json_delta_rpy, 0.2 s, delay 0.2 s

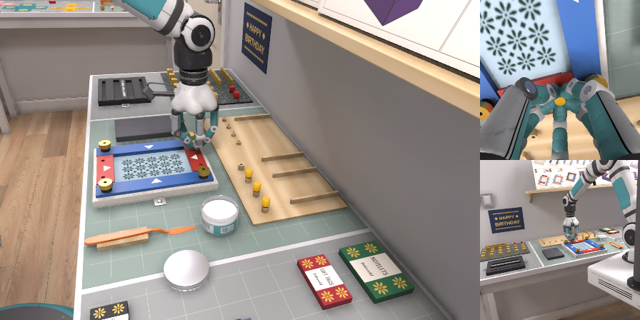R 576 -38 43, 0 0 -100, 100 7 0, 9, tips 0 -12 145, 12 -4 146, 8 10 146, -7 10 146, -11 -3 146. Base. Camera 230 -668 462, 51 66 -55, 81 -58 6

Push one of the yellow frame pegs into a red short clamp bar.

{"arm": {"position": {"x": 0.1, "y": -0.1, "z": -6.6}, "grip": 0.23}}
